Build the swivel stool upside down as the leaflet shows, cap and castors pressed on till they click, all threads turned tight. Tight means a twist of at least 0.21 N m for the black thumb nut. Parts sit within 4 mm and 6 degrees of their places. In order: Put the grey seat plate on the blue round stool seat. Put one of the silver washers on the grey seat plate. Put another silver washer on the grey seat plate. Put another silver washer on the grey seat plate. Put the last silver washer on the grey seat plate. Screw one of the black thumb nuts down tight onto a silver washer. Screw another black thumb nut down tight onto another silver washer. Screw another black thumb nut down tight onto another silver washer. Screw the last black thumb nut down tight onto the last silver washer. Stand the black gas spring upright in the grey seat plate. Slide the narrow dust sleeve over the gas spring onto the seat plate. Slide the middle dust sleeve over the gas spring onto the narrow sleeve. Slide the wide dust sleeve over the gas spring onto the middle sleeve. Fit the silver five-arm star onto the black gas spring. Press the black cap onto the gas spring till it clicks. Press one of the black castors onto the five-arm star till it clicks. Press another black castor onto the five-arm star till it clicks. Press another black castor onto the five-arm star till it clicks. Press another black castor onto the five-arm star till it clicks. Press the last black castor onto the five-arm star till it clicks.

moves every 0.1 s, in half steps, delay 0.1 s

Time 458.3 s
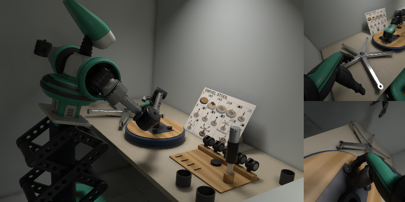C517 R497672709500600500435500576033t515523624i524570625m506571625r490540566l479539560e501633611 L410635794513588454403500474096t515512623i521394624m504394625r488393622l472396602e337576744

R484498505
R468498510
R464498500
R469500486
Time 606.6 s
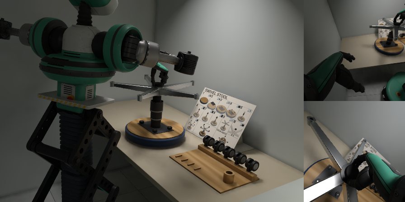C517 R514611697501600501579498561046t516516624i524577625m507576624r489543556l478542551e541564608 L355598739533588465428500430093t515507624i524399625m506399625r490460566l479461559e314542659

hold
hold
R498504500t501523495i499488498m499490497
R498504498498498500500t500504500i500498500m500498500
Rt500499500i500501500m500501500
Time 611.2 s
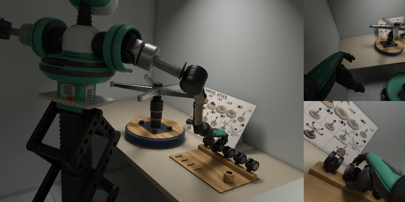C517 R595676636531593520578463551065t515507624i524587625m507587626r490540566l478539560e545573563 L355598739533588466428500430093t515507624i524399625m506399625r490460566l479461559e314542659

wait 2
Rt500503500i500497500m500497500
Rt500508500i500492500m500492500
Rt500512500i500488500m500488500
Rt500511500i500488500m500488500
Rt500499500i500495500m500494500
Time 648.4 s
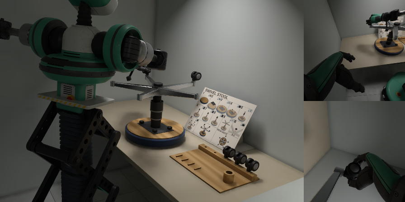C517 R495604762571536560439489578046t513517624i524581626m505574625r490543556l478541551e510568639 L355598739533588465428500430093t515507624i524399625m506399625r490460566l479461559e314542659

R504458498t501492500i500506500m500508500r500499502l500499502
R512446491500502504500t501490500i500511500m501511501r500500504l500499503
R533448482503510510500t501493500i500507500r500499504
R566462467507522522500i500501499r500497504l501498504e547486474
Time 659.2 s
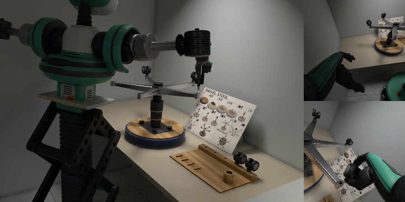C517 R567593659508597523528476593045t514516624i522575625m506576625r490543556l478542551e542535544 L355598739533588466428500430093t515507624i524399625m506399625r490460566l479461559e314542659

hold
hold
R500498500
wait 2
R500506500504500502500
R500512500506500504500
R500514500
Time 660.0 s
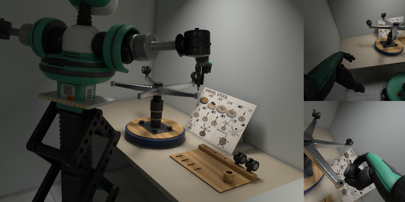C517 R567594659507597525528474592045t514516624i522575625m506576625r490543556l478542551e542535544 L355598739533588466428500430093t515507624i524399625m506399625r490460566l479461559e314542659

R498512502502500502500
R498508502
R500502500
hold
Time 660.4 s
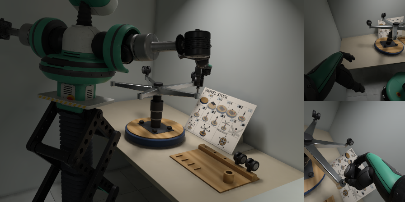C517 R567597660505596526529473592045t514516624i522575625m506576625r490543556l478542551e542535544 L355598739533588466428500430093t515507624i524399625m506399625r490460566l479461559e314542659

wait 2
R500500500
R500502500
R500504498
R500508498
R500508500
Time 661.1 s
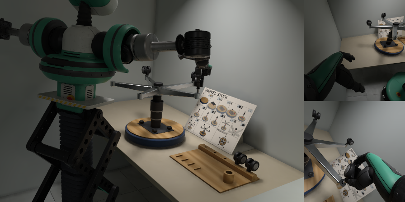C517 R567597660505596526528473592045t514516624i522575625m506576625r490543556l478542551e542535544 L355598739533588466428500430093t515507624i524399625m506399625r490460566l479461559e314542659

R500510500
R500510500
R500510500
R500508500t505551478i500476494
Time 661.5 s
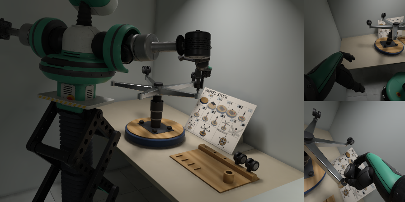C517 R567599660505596526528473592045t514516624i522575625m506576625r490543556l478542551e543536544 L355598739533588466428500430093t515507624i524399625m506399625r490460566l479461559e314542659

R500508500
R500508500
R500508498
hold
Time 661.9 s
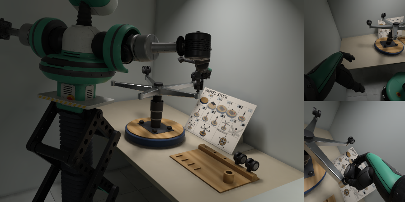C517 R567601660505596526528473592045t513516624i524575625m507576625r490543556l478542551e543537544 L355598739533588466428500430093t515507624i524399625m506399625r490460566l479461559e314542659

hold
hold
Rt508551478
R500504500
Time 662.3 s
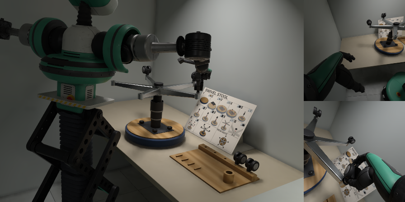C517 R567602659505596526528473592045t512516624i524575625m507577626r490543556l478542551e543537544 L355598739533588466428500430093t515507624i524399625m506399625r490460566l479461559e314542659

R502512498502500502500
R504520498
R506522496502500502500
R504522496502500504500t510551478
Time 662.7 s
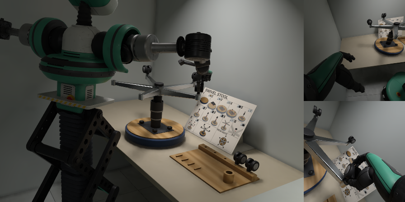C517 R567604659505596527529473592045t512516624i524575625m507577626r490543556l478542551e543538545 L355598739533588466428500430093t515507624i524399625m506399625r490460566l479461559e314542659

R504524498502500504500
R504524500504500504500
R502526498
R500526498
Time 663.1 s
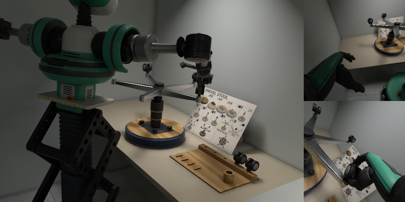C517 R569607658503596529529471591045t511516624i524575625m507577626r490543556l478542551e543539545 L355598739533588466428500430093t515507624i524399625m506399625r490460566l479461559e314542659

R500528500500500502500
R500528500t509550479i497474492
R500530500
R498530500
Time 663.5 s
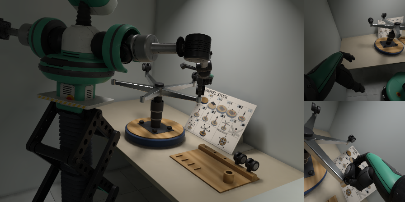C517 R569608658503595530529470591044t510517624i524575625m507578626r490543556l478542551e543539545 L355598739533588466428500430093t515507624i524399625m506399625r490460566l479461559e314542659

hold
hold
hold
R496498504496500500500
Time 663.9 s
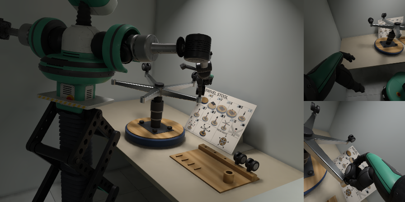C517 R569608658503595531529470591044t510517624i523575625m507578626r490543556l478542551e544539545 L355598739533588466428500430093t515507624i524399625m506399625r490460566l479461559e314542659

R488492507492500500500
R485482511492500498500
R484474509494498496500
R488478505
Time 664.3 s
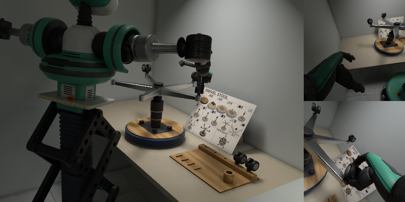C517 R567605659504596526529474592044t511517624i523575625m507577626r490543556l478542551e543539545 L355598739533588465428500430093t515507624i524399625m506399625r490460566l479461559e314542659

hold
hold
hold
R500500500t505539488i498481495m499479493
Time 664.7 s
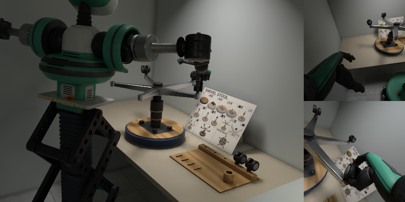C517 R566603660505597525528474592044t511517624i523575625m507577626r490543556l478542551e543539545 L355598739533588466428500430093t515507624i524399625m506399625r490460566l479461559e314542659

R500500500t501514498i499493499m500492498
Rt500499500i500501500m499500500
R500496500m500501500
R500480498t501500500i500502500m500502500
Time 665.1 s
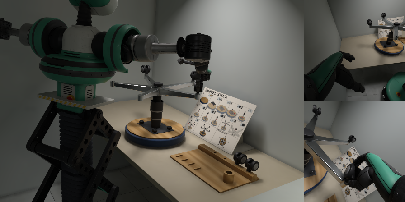C517 R566603660505597525528474592048t511514624i523576625m507578626r490543556l478542551e543539545 L355598739533588466428500430093t515507624i524399625m506399625r490460566l479461559e314542659

R502464500500502500500t500499500i500502500m500502500
R508450502500504500500t501495499i500506500m500505500r500499502l500499501
R522444505500508500500t502491500i500511500m500510500r500497503
R557448515498520500500t503493500r500498505l501498505
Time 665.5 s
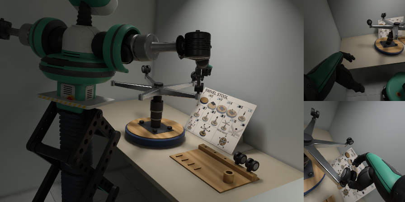C517 R568595660505597525530474592056t512511624i523581625m507582626r490542557l478541551e543536544 L355598739533588466428500430093t515507624i524399625m506399625r490460566l479461559e314542659

R587458524498534500500t502497500i501504500m499503499l501499503
R613464526498542500500t502501500i501500500m499498499r500500503l501499505
R626466528498546500500r500501504l500499504e520630585
R627468526498550500500i500499500m500499500l500499504
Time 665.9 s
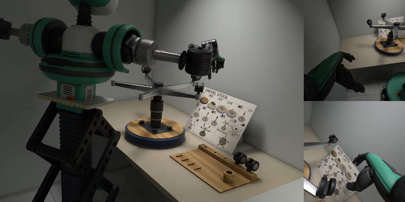C517 R587586665510597522552476582066t514506624i524587625m506587625r490540562l479539556e546552550 L355598739533588466428500430093t515507624i524399625m506399625r490460566l479461559e314542659

R625470520498552498500r500500502l500500502
R622480504496552498500r500500502
R621492484496550496500
R616508458498534496500r500500501
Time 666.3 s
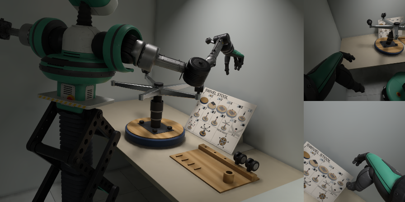C517 R613581667516598515578478559064t515507624i524586625m506586625r490541565l478539559e548566572 L355598739533588466428500430093t515507624i524399625m506399625r490460566l479461559e314542659

R609522434
R596534415
R581544404
R563558399
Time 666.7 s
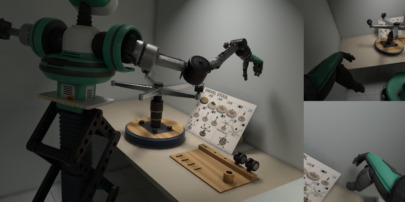C517 R632586656518598512583478551064t515507624i524586625m506586625r490541566l478539559e549565576 L355598739533588466428500430093t515507624i524399625m506399625r490460566l479461559e314542659

R545570400
R523584407e490494426
R506594414
R488602425500500498500
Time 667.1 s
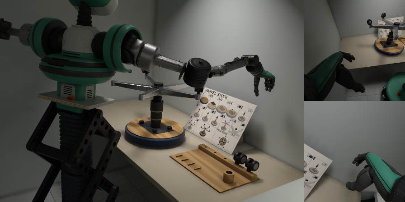C517 R642603633519597512583478551064t515507624i524586625m506586625r490541566l478539559e548565563 L355598739533588465428500430093t515507624i524399625m506399625r490460566l479461559e314542659

R473606437
R459610448
R450612453
R444614457
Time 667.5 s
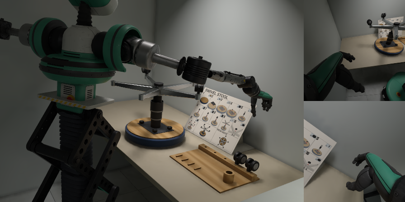C517 R636626619520597512583476551064t515507624i524586625m506586625r490541566l478539559e545560550 L355598739533588466428500430093t515507624i524399625m506399625r490460566l479461559e314542659

R442614459
R440616461
R440614459500500502500
R448602461
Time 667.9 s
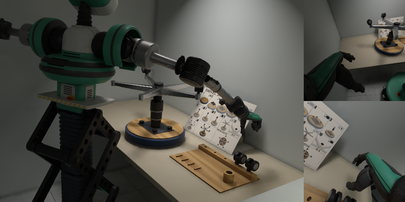C517 R624650611520597512583477551064t515507624i524586625m506586625r490541566l478539559e543561545 L355598739533588466428500430093t515507624i524399625m506399625r490460566l479461559e314542659

R456586464
R471566475
R483544485
R494522496
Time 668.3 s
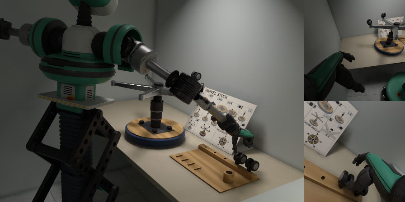C517 R616666604519597513583477551064t515507624i524586625m506586625r490541566l478539559e535576540 L355598739533588466428500430093t515507624i524399625m506399625r490460566l479461559e314542659

hold
R500500500
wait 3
R500508496
R500518494
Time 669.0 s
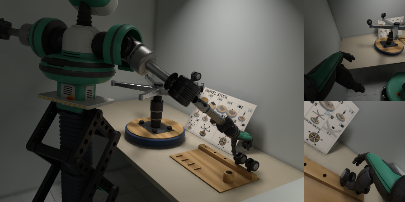C517 R615668604519597512583477551064t515507624i524586625m506586625r490541566l478539559e533579540 L355598739533588466428500430093t515507624i524399625m506399625r490460566l479461559e314542659

R500528492
R500532494
R500530494498500500500
R500522498
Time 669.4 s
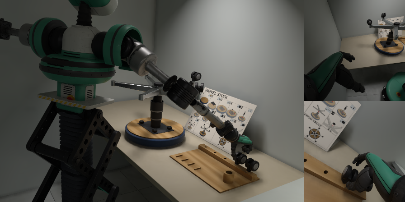C517 R615673603519597512583477551064t515507624i524586625m506586625r490541566l478539559e532582542 L355598739533588466428500430093t515507624i524399625m506399625r490460566l479461559e314542659

R500510500
hold
R500500498
hold
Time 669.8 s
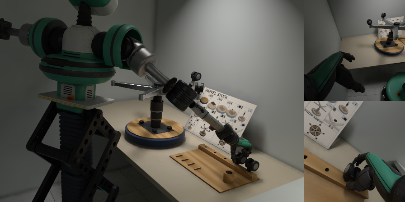C517 R615676602519597512583478552064t515507624i524586625m506586625r490541566l478539559e532584543 L355598739533588466428500430093t515507624i524399625m506399625r490460566l479461559e314542659

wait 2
Rt500507500i500494500m500494500
Rt500512500i500489500m500489500
Rt500513500i500488500m500488500
Rt500511500i500488500m500488500
Rt501508499i499497499m500496499
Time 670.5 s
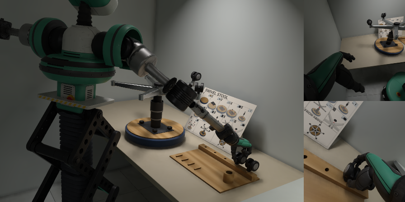C517 R615676602519597512583478551048t515515624i524578626m506578626r490541566l478539559e532584543 L355598739533588466428500430093t515507624i524399625m506399625r490460566l479461559e314542659

Rt503529493i498489497m500488496r500500498l501500498
Rt505547483i498480495m499480492r500500497
Rt505549480i498477494m499476491l501500497
Rt505549479i499481495m498468488r500500497
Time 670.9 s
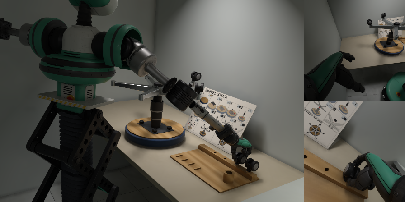C517 R615676602519598511583478551041t516519624i522570624m507580626r490541564l479539558e532584543 L355598739533588466428500430093t515507624i524399625m506399625r490460566l479461559e314542659

R502500502t505548478l500500498
Rr499500497l500500498
Rt504549478r499500497l500500498
hold
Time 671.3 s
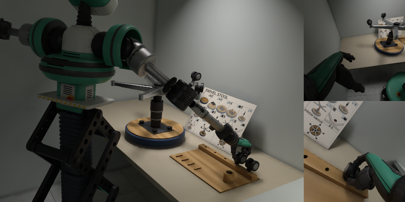C517 R615676602519598511583478552040t517519624i522569625m505579626r490540561l479539555e532584543 L355598739533588466428500430093t515507624i524399625m506399625r490460566l479461559e314542659

R502494502r500501497l500501498
R502482502
R502468502
R500460502t503549477r500501499l500501499
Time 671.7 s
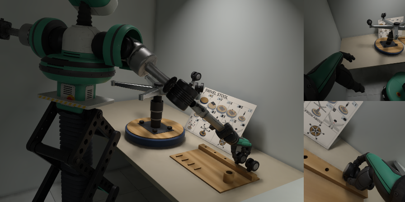C517 R615675602519598511583478552040t516519624i522569625m505578626r490541558l478540553e532583543 L355598739533588466428500430093t515507624i524399625m506399625r490460566l479461559e314542659

R498458502
R498462502
R500472502t502549478r500501499l500501499
R500486502
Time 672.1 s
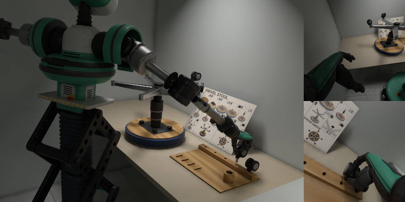C517 R615667602519597511583478551040t516519624i522569625m505579626r490542557l478541552e533577539 L355598739533588466428500430093t515507624i524399625m506399625r490460566l479461559e314542659

Rt502548477i499483495m501464486
hold
hold
Re494508498
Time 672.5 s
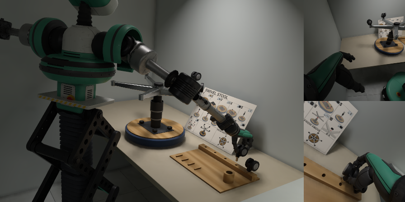C517 R615665603519597512583478551034t517522624i521565625m498576626r490543556l478542551e534576538 L355598739533588466428500430093t515507624i524399625m506399625r490460566l479461559e314542659

Rt500549476i501482494m507467485e486520497
R502498498e480528495
Rt499549476i500483494e478532497
Re476534497
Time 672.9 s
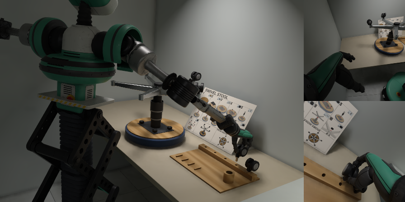C517 R615665602519598511583478551034t515522624i523564625m505578626r490543556l478542551e531579538 L355598739533588466428500430093t515507624i524399625m506399625r490460566l479461559e314542659

Ri498487495e472538499
R500500498500500498500e468544504
Rt509548477m497462483e464548508
Re465550514
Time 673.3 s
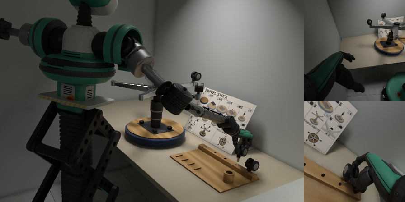C517 R615665602519597512583478551034t509523623i524563625m508579627r490543556l478542551e526587538 L355598739533588465428500430093t515507624i524399625m506399625r490460566l479461559e314542659

Re473538513
R500498500t511548477
hold
hold
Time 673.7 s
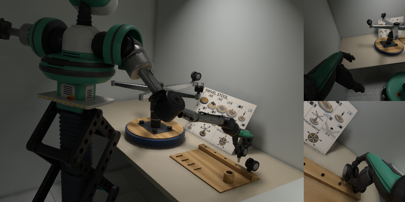C517 R615665602519597512583477551033t508523623i524563624m511579627r490543556l478542551e521594540 L355598739533588466428500430093t515507624i524399625m506399625r490460566l479461559e314542659

Rt512548477
R500496502
R497486512500498500500t512549476m494462482
R493470524500494500500
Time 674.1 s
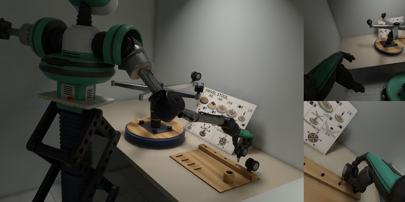C517 R615665602519597511583477551034t511523624i525563625m511579627r490543556l478542551e520594540 L355598739533588466428500430093t515507624i524399625m506399625r490460566l479461559e314542659

R488444545500490500500
R485424563500486500500
R482408575500482500500i498484495m499464484
R478400583500480500500
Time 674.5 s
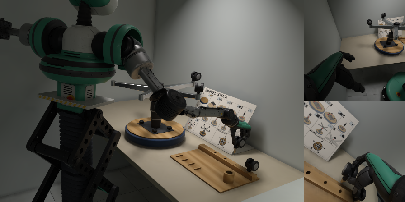C517 R613655611519597513579477557034t518522624i523565625m505577626r490543556l478542551e522592539 L355598739533588466428500430093t515507624i524399625m506399625r490460566l479461559e314542659

R476396585502480500500
R476396585502482502500
R478396585500482502500t504549477i497486495m494464483
R478396585500480500500
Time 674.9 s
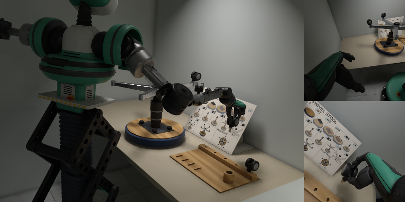C517 R608634629517597516571477567034t517522624i524564625m511578626r490543556l478542551e529586541 L355598739533588466428500430093t515507624i524399625m506399625r490460566l479461559e314542659

R478398585500480500500t504548478i498487495m494464483
R478398583500480500500t505548478i498489495
R478396581502482500500
R472398582502482500500t503549477i499485495m500466484e535472554
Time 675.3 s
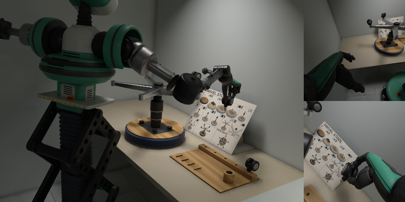C517 R604612647515597517561477576034t518522624i523565625m505577626r490543556l478542551e539577548 L355598739533588466428500430093t515507624i524399625m506399625r490460566l479461559e314542659

R462404582502482500500e527488563
R452408583502480502500t499549476i499483494e520498569
R438414579502480502500
R424422576502480500500t498549476i499483494
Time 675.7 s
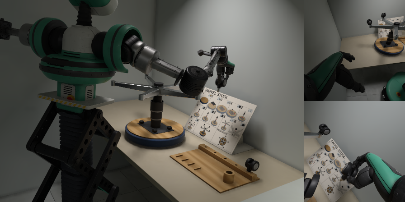C517 R596592665512597519550477584034t521523624i523566625m504576626r490543556l478542551e545573561 L355598739533588466428500430093t515507624i524399625m506399625r490460566l479461559e314542659

R407436571502482500500
R395446563502486500500t497548476m501466483
R385460556502486500500
R378472548500486500500i499485495m498464483
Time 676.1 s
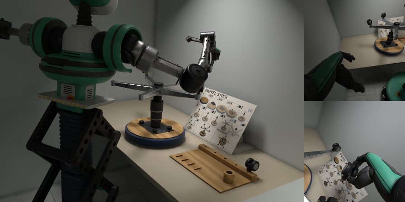C517 R577578680509597521539477589034t518523624i523566625m507578626r490543556l478542551e546574574 L355598739533588465428500430093t515507624i524399625m506399625r490460566l479461559e314542659

R374484542500486500500i498489497m491462483
R374492536500488502500t512548477i498490497m492461482
R371500533500492502500
R369504531500494500500
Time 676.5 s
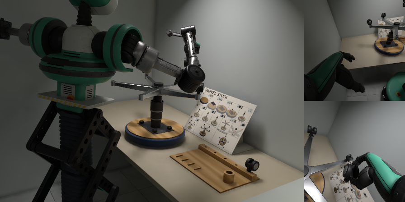C517 R551574689507597522530476592034t510523624i524564625m507579626r490543556l478542551e545576583 L355598739533588466428500430093t515507624i524399625m506399625r490460566l479461559e314542659

R367510527t508548477i499486495m501462482
R369516523
R369522521498500502500t505549476m502464483
R369524519
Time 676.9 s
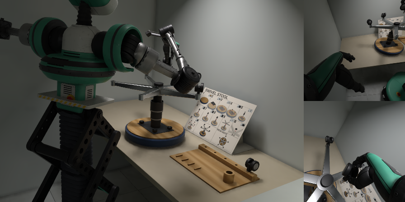C517 R523576695507597523528476593034t516522624i523565625m502577626r490543556l478542551e540581594 L355598739533588466428500430093t515507624i524399625m506399625r490460566l479461559e314542659

R369526517
R371528515
R369530515
R369530515e443514567
